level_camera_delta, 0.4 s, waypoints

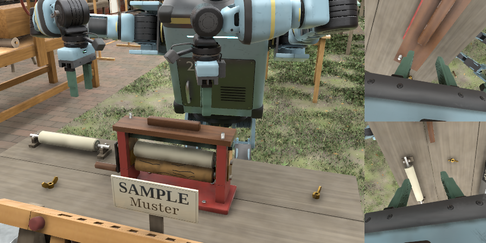R -289 321 992, 0 100 -1, -32 -1 -95, 62. L 54 326 851, 1 100 0, -2 0 100, 46. Base. Camera 581, -1 39 92, 100 1 0

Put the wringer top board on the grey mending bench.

R500499500500500500500 L422476507500537501500
